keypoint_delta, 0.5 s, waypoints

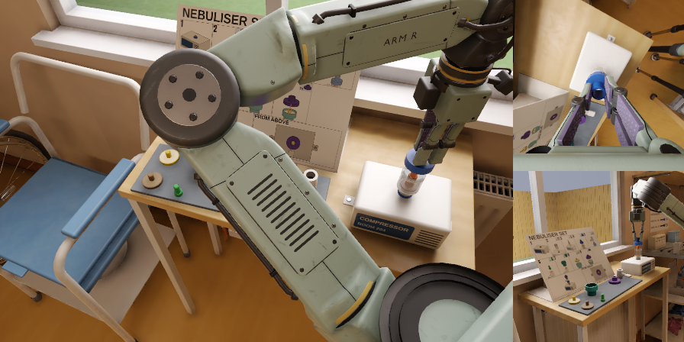R 263 454 419, 0 100 0, 7 0 -100, 20. Camera 647, -3 77 64, 100 4 0

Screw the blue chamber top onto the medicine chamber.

R499510500502500480500500519
